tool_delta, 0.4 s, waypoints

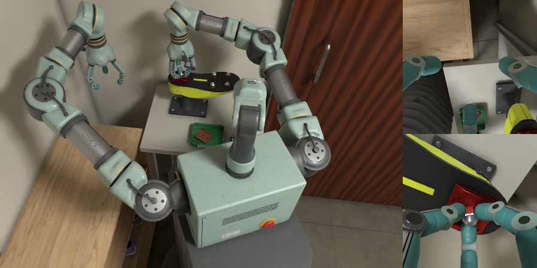R -62 882 953, 0 100 0, -98 0 20, 12, tips 0 -13 146, 12 8 146, -13 6 146. L -305 826 863, 1 100 0, -30 0 95, 70, tips 0 43 146, 37 -21 147, -37 -21 147. Base. Camera 1069, 1 79 61, 100 -1 0

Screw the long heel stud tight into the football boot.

R500500493500500443512t500494500i506503500m495504500 L500499500t500500500i501499500m500501500 B500500500
